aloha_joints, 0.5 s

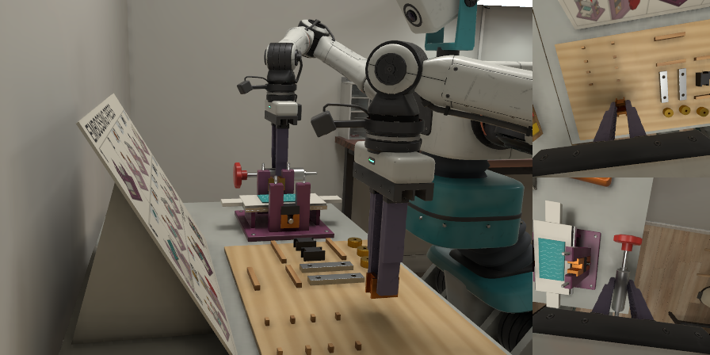R joints 132 48 -119 125 -65 79 -114, 353 -195 872, 0 0 -100, 1 -100 0, 29. L joints 108 85 -94 122 -81 101 -142, 341 384 858, 0 0 -100, 1 -100 0, 20. Torso joints 218. Base. Camera 602 976 1122, -18 -96 -21, -98 18 2
[1.879, 1.483, -1.634, 2.125, -1.416, 1.760, -2.475, 0.16, 2.300, 0.837, -2.083, 2.174, -1.143, 1.372, -1.985, 0.23, 0.218, 0.000, 0.000, 0.000]

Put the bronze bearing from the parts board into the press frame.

[2.003, 1.201, -1.656, 2.154, -1.261, 1.748, -2.157, 0.00, 2.304, 0.837, -2.080, 2.173, -1.138, 1.376, -1.986, 0.15, 0.218, 0.000, 0.000, 0.000]
